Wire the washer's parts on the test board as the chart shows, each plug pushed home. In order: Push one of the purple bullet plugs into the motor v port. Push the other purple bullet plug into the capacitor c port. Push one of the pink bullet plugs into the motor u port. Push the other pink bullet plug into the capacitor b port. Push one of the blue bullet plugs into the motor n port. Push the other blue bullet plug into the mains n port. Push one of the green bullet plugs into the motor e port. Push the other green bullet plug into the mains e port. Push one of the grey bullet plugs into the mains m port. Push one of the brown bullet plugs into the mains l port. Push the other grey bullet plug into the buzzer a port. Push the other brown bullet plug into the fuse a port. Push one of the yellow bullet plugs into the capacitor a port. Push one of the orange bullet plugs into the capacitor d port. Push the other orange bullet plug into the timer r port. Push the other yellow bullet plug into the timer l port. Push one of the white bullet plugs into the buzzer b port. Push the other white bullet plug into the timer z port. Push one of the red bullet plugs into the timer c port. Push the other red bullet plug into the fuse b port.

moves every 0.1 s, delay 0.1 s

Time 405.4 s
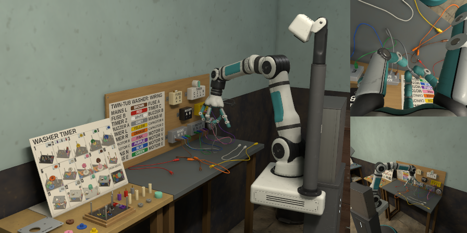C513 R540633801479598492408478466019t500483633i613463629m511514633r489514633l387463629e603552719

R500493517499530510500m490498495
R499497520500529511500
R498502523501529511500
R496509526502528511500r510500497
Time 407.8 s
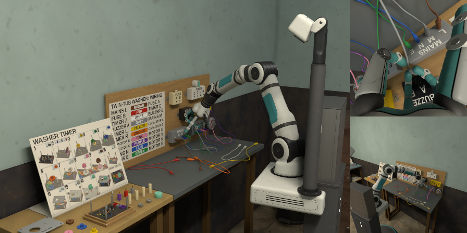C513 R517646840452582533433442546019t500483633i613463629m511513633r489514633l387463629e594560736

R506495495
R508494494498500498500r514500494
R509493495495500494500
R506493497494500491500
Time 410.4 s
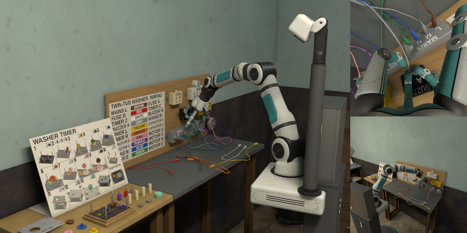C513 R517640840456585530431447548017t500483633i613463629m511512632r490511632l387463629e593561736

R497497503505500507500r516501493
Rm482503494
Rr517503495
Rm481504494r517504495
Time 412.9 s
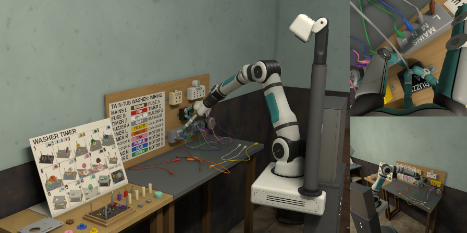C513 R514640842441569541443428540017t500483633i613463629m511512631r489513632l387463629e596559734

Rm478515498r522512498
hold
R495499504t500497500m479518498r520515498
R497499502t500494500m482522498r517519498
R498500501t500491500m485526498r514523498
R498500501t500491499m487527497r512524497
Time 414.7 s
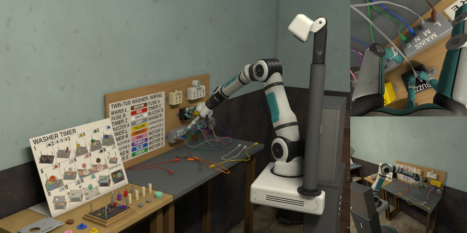C513 R519641839441569541443428540052t500471633i613463629m507536634r492535634l387463629e600555729

R522494484499500499500t500499500m510491499r491492499
R525492481497500497500t500501500m509490500r491491500
R526492477496497495500m505492500r494492500
R522497472496490494500t500502500
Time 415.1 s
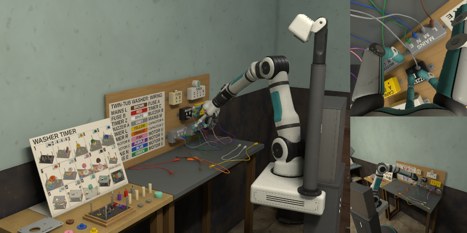C513 R529638831443572539441430541043t500471633i613463629m516526633r485526633l387463629e605552720

R516504467496484493500m500498500
R509509464496478490500r500499500
R503511462496473489500
R499512462496471488500
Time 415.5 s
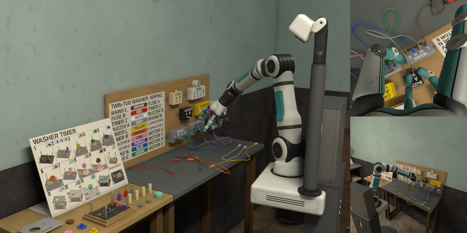C513 R535639818444579524427439530039t500472633i613463629m516522633r484522633l387463629e608551717

R497513463497471487500
R495513463499471487500
R494513463500471488500
R494513464501471488500
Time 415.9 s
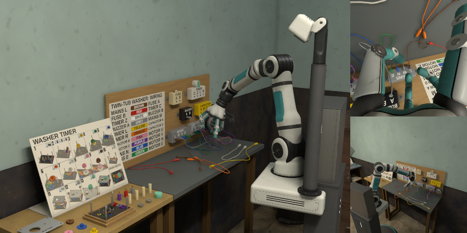C513 R535645802455589499411455496039t500472633i613463629m516522633r484522633l387463629e606551718

R494514464503472488500
R493514464504472488500
R493514464505472489500
R493515464506472490500
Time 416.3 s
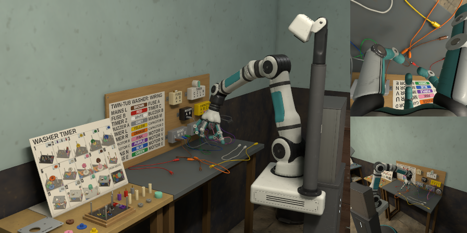C513 R532652783477597487417474451039t500472633i613463629m516522633r484522633l387463629e601551716

R493515464508471490500
R492515464509471491500
R492516465509473493500
R493516468509475495500
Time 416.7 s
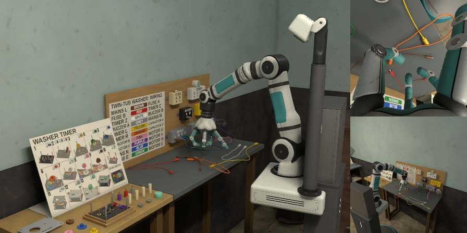C513 R529660768496600494443493418039t500472633i613463629m516522633r484522633l387463629e599551711

R494516472508478496500
R496516478507482497500
R498513485505488498500
R499506493502494500500
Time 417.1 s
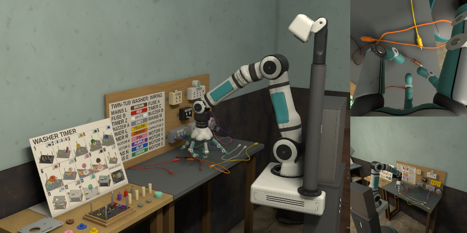C513 R527666758502600505469505405039t500472633i613463629m516522633r484522633l387463629e599550708

hold
hold
hold
hold
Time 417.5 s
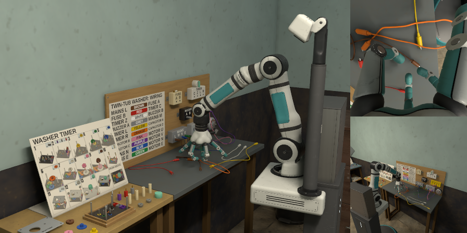C513 R526668756501600507474507404039t500472633i613463629m516522633r484522633l387463629e598550707

hold
R502499501
hold
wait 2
R501509500500501499500
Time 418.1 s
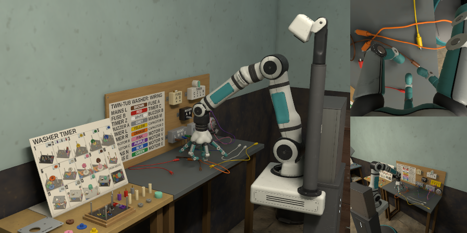C513 R526668756501600507474507404039t500472633i613463629m516522633r484522633l387463629e599550707

R500518500
R500522499
R500521499
R501517500
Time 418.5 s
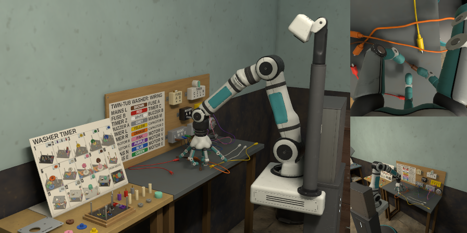C513 R526676756503600507473507404039t500472633i613463629m516522633r484522633l387463629e595551710

R501511500
R501506500
R501503500
hold
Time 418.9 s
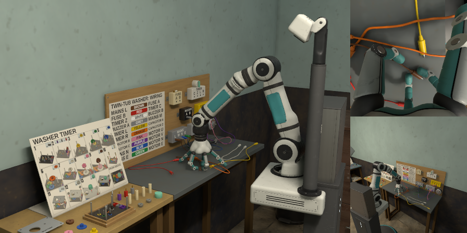C513 R526680756503600507473507404039t500472633i613463629m516522632r484522632l387463629e592552711

hold
Rt500502500m499499501r501499501
Rt500505500m497496501r503496501
Rt500506500m495494501r505494501
Rt500505500m497496500r503496500
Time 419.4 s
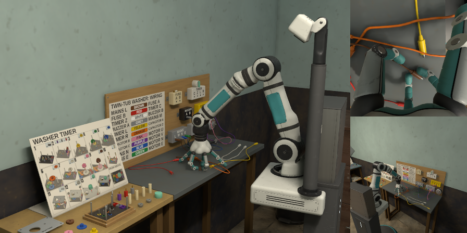C513 R526680756502600507473507404035t500475633i613463629m515521632r485520632l387463629e592553711

Rt500504500m497496500r500500501
Rt500504500m497496500r499501500
Rt500501499i499500501m498499499r502498499
Rt500503497i496501504m497498498r504496498l502501502
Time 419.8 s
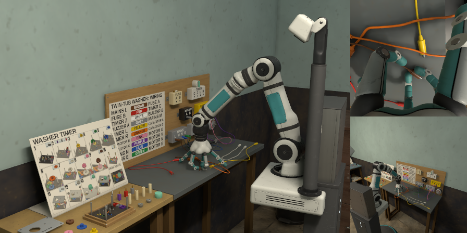C513 R526680756502600507473507404024t500481633i613463629m512515633r486517632l387463629e592553711

Rt500504496i494502505m496497497r505495497l506502505
Ri494502505l507503506
Rt500502499i494502505r504497498l506502505
Rt500501500i494502505m496498498l506502505
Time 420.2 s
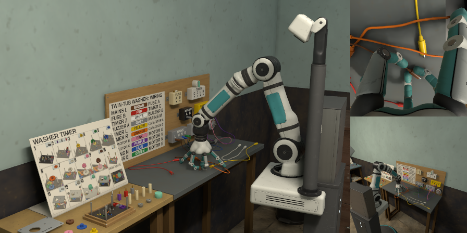C513 R526681756502600507473507404019t500484629i607465635m512513631r488513631l393465634e591553712

Rt500501500i494502505l506502505
R501500500i494502505l506502505
Ri496501503r505498498
Rt500501499i496501503
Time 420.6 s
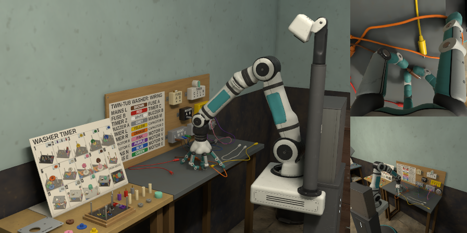C513 R526681756502600507473507404018t500485630i604466637m512513631r487513631l395466636e592553711

hold
R501499500
R501496500t500501500m496498499
R501491500
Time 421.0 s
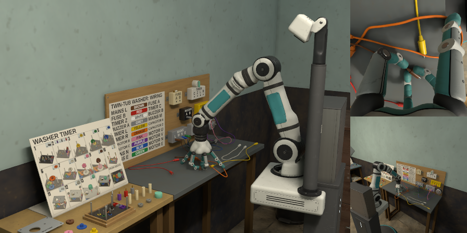C513 R526680756502600507473508404017t500485629i603467638m512513631r488513631l396466637e592552711

R501485500l503501502
R501480500t500502500m495498498r505498498
R501478501
R501480501t500497503i513496489m498502501r502502501l487496489
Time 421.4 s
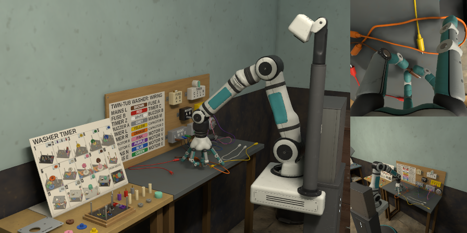C513 R526675756502600507473507404016t500486630i600467640m512512632r488512631l401468640e595551709

R501485500t500496503r503502501
R501491500t500496503m497503501
Ri506498494m496502500r504501500
Rt500499500i504499496l498499498
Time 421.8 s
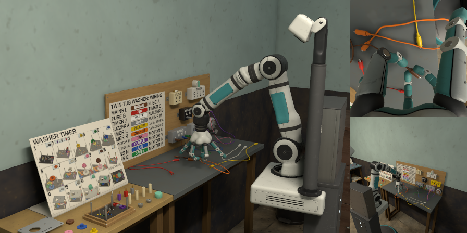C513 R526668756502600507473507404020t500483633i609464633m513514633r488514633l389464631e598550708

R501500500t500501499m495501499r505500499
Ri502499498
Rm495500498r506500498
hold
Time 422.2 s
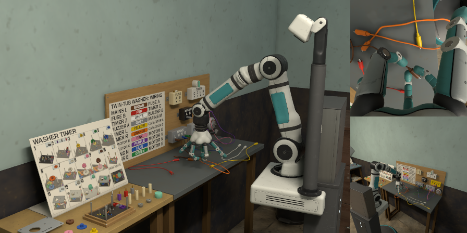C513 R526668756502600507473507404021t500483633i610464632m512515634r488515634l387463629e598550708

Ri504499496m494499497r507499497
R501491502500502501500
R501475504499504501500r507498496
R500462510497510502500i503499497m493498496
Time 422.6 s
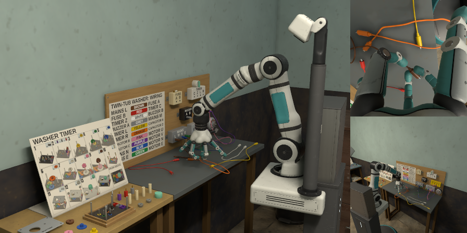C513 R526666756502600506471507405021t500483633i610464632m512515634r488515634l387463629e599550707

R499457518494517503500r508498496
R498459525492523504500m493498496
R497463529491527505500i504499496m493498496
R497468530492529506500
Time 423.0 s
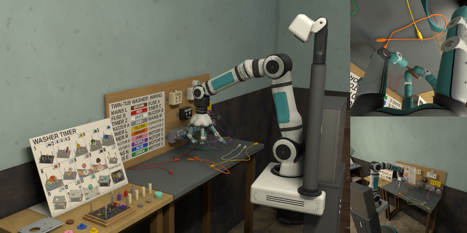C513 R525646766496600496441494420020t500483633i610464632m512515633r488514633l387463629e602550708

R497472530493530507500m492498496r508498496
R496476531493531508500i502499498m492497496r509498496
R496478532494531509500
R496480532495530510500i503499497m491497496
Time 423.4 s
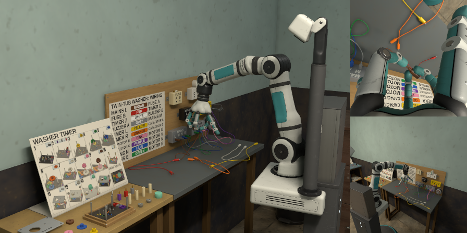C513 R522635780481598490413479456019t500483633i611464631m512514633r489514633l387463629e601551713

R495481532497530511500
R494483532498531511500r509499495
R493484532499531511500m490498496
R491486533501531511500t500501500r510499495
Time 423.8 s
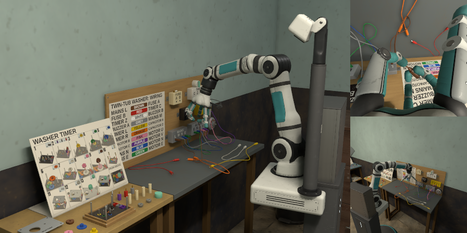C513 R519629792465594498407465495019t500483633i611464631m512514633r489514633l387463629e602551715

R490487534503531511500
R488489534503529511500m490498495
R485492534504527510500m489498495
R482496531504523507500
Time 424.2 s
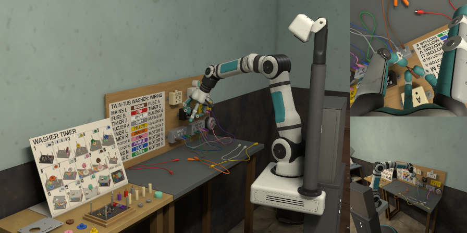C513 R513624808454587518420451534019t500483633i611464631m512514633r489514633l387463629e602551716

R480500526504516505500r511499496
R481501520503509503500
R486501513m488498494r511499495
R491500507t500501499
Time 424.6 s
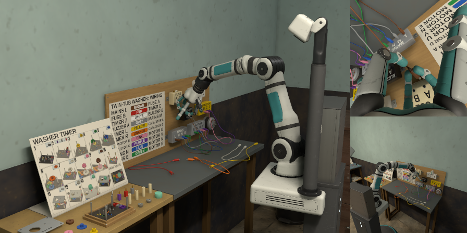C513 R504624819454583532432444548019t500483633i611464631m511514633r489514633l387463629e596554722

R494499504
R496498503m488497494r512499495
R498497501
R500496499
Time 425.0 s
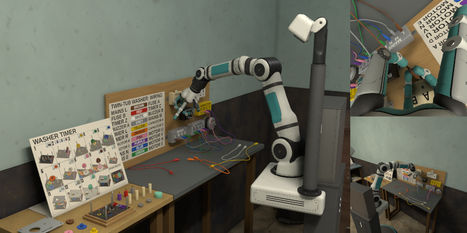C513 R502623821454583532432444547019t500483633i611464630m511514633r489514633l387463629e594555723

R501494498501500501500r512499494
R502492497m487497493
R502491496501500502500r513499494
R502490497501500502500
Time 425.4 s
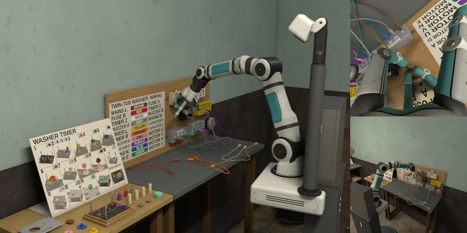C513 R502621820453582532432443547018t500483632i612464630m511514633r489514633l387463629e595554722

R502490497
R502492497501500501500
R504494496t500499501m487498493r514499494
R508495495499500499500t500499501
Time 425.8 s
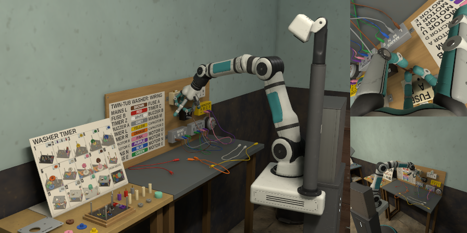C513 R503618819452581533433442546018t500484632i612464630m511513633r489514633l387463629e597553720

R510493495497500496500
R509494497495500493500m486499493
R506494499494500491500r514499493
R504495500495500493500
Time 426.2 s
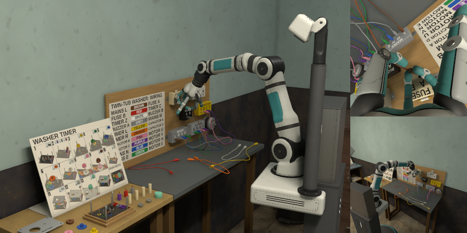C513 R506616817460587528428451550018t500483633i612464630m511513633r489514633l387463629e596554721

Rr515499493
R502498500499500499500m486500493
hold
Rm485500493
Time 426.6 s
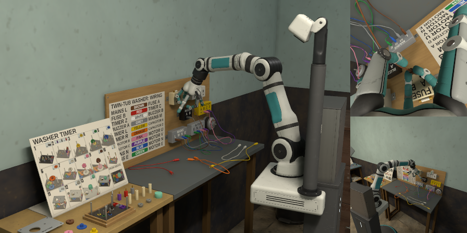C513 R507615818463589526427455551018t500483633i612464630m511513633r489514633l387463629e595554723

Rr515499493
hold
hold
hold
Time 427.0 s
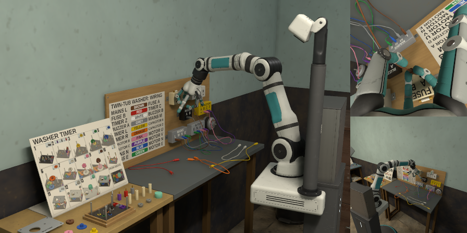C513 R507615818463589526427455551018t500483633i612464630m511513633r489514633l387463629e595554723

hold
Rt500499500m484500493r516499493
hold
hold
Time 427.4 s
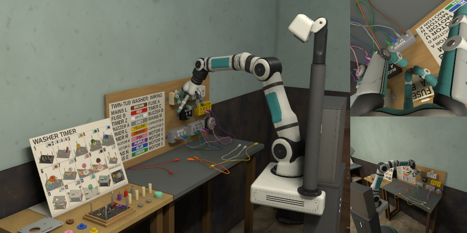C513 R507615818463589526427455551019t500483633i612464630m511513633r489514633l387463629e595554723

hold
Rr516498492
R500499500m483500493
R497496502500501500500
R494494504500502500500t500501500
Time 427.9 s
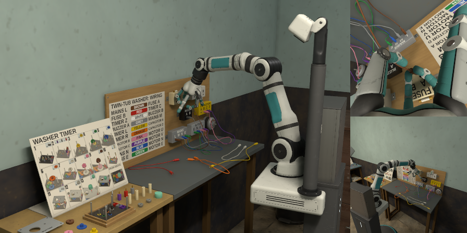C513 R506615818463589526427455551019t500482633i612464630m511514633r489514633l387463629e594555723

R493496504m483500492
R494498504501501501500r517498492
R496498503503500503500
R496497502504499506500r517498492
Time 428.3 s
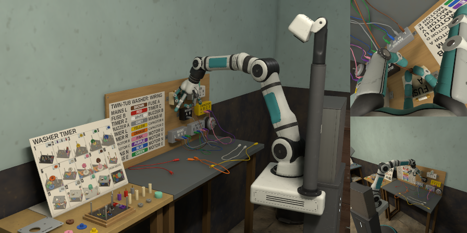C513 R503614820463589527428454552018t500483633i612464630m511514633r489514633l387463629e593556724

R496497503506499509500
R496498503507499510500m482501493r517500492
R497498502505500507500r517501493
Rm482503494r517502494
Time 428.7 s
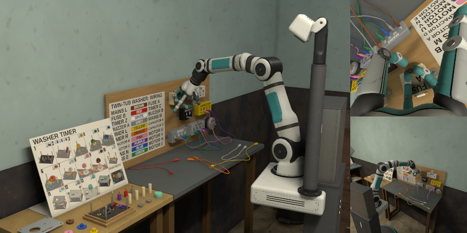C513 R502614820452581533434442547016t500483633i612464630m511512632r489511631l387463629e596554721

R499498502501500501500r517503494
Rm482504494r518504494
Rm481505494
Rr518505495
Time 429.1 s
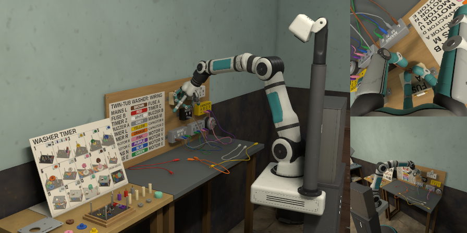C513 R502614820452581534434441547016t500483633i612464630m511512632r489511631l387463629e596553721

R499497502
R499497502501500501500m481506494r518506495
R497497503504500505500r519506495
R495498504506499509500r519506495
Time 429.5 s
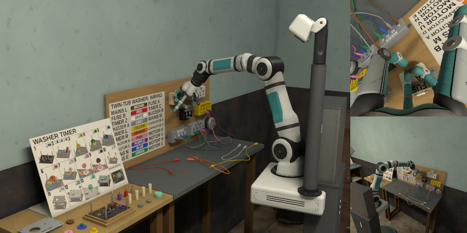C513 R502614821451580534434441546016t500483633i612464630m511512632r489512631l387463629e596553721

R494498505507499510500m480507495r519507496
R494498506506500508500m480508496
R495498505504500505500m480508496r520508496
R496497504m480509495
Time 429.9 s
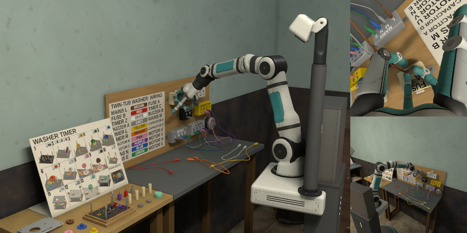C513 R500614822442571540442429540016t500483633i612464630m511512631r489511631l387463629e599552718

R495497505m480509496r520509496
R495498505m479510496
Rr520510497
R495499505m479511497r521511498
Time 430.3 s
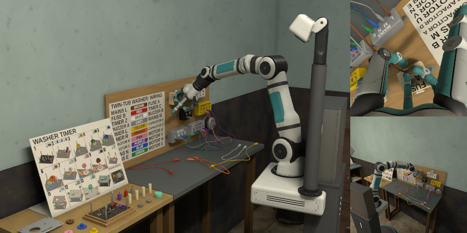C513 R500614822441570541443428539016t500483633i612464630m511511631r489511631l387463629e599552718

Rm479512497r521512498
hold
Rm478513497r521513498
hold
R496499504t500498500m479515497r520515498
R497500503t500495500m481519497r518519498
R498501502t500491500m484523497r516523498
R499501501t500490500m487526497r512526498
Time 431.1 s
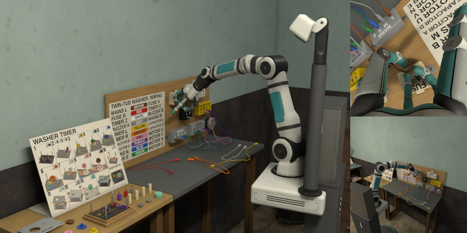C513 R500614822441569541443428539020t500481633i612464630m511514631r489514631l387463629e599552718

R499499501m488524498r511525499
R499497501m488521498r511522499
R499496501m487519498r512519498
R499495501m488516499r512516499
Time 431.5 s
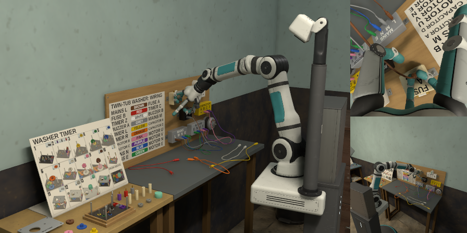C513 R502617820441570541443428540044t500471633i612464630m511529631r488529631l387463629e600552717

R499495502m489513499r511513499
R499494502m490511500r511511500
R500494501m490510500r510509500
R502493500m491508500r510508500
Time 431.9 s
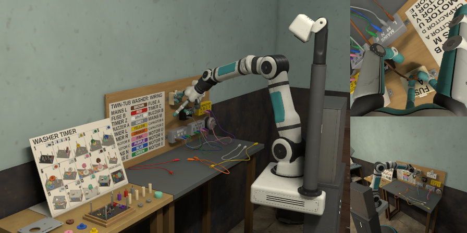C513 R502617820441570541443428540048t500471633i612464630m511532632r488532632l387463629e600551717

R504492498m491506500r509506500
R509490494m492504499r509504499
R514489490m492502498r509502498
R519488487m492498496r509498496
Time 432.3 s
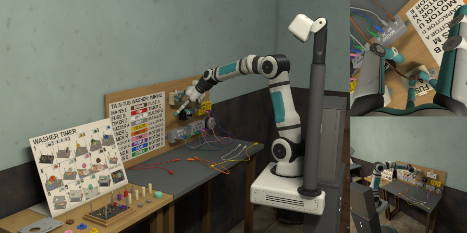C513 R504616819441570541442428540053t500471633i612464630m512535636r487535636l387463629e602551715

R523491484500500500500t500498500i501500499m506496502r494496502
R526492483498500497500t500501500m512493503r488494503
R530491483496501495500t500501500m512494503r488495503
R535497489496505495500r493497501
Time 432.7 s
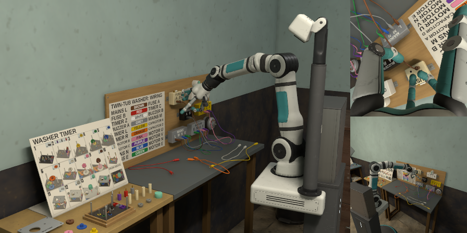C513 R515612812443571540441430541049t500471633i611464631m516531636r484531636l387463629e610548705

R539507497496509495500i502499498
R542516505494514493500
R543520512493517492500t500496501r499499500
R543523516492519492500i500500499r500499500l501501502
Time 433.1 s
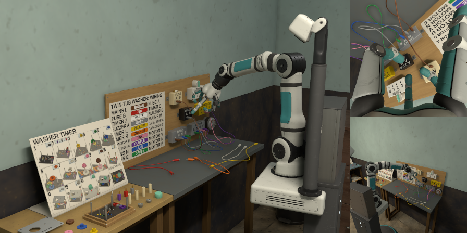C513 R530615811453578542442437552049t500472633i612464630m520528637r480529637l387463629e614548701

R543523518491519493500t500497500i501500499m500499499r500499499l499500500
R542524520491520493500t500503499m498496496r503497496
R541524521491520494500
R540525521490520495500m498497497r502497497
